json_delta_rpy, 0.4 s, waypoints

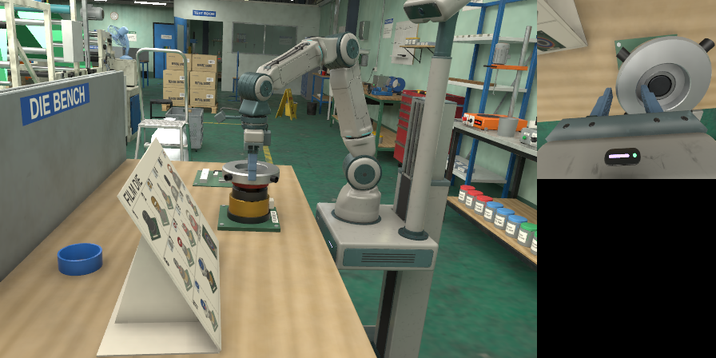R 430 228 158, -1 -1 -100, -3 -100 1, 51. Base. Camera 499 1352 471, -10 -96 -28, -99 8 6

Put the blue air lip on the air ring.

{"arm": {"position": {"x": -18.1, "y": -8.8, "z": 61.3}, "rotation": {"roll": 0.5, "pitch": -0.4, "yaw": 0.0}}, "base": {"forward": 0.1, "left": 0.0, "turn_left": 0.0}}
